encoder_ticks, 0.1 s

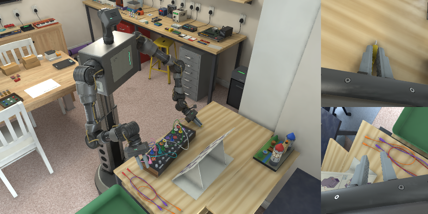R joints 10 18 2 119 15 -99 -126, 527 -425 1067, 51 -27 -82, -82 -43 -37, 24. L joints 48 32 -121 71 31 -38 -86, 588 282 815, 82 -6 -57, -7 -100 0, 10. Torso joints 925. Base. Camera 1008 -1112 2115, -38 69 -62, 88 47 -2
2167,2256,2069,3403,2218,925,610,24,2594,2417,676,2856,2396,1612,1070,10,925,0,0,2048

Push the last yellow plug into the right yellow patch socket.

2168,2256,2068,3403,2218,924,610,24,2597,2421,683,2861,2380,1612,1080,0,925,0,0,2048
